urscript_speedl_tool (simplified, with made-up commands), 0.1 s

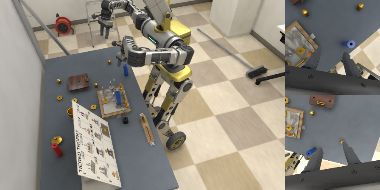R -302 813 1345, -22 96 -19, -66 0 75, 50. L -175 915 1165, -29 93 21, 58 0 81, 53. Base. Camera 1106, -3 73 68, 100 4 0

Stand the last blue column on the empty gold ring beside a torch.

right: speedl(in_tool([0.000, 0.000, 0.000, 0.00, 0.00, 0.00]), a=5)
right: rq_move(139)
left: speedl(in_tool([0.058, 0.170, 0.149, -0.16, 0.32, 0.30]), a=5)
left: rq_move(133)
set_base([0.000, 0.000, 0.00])
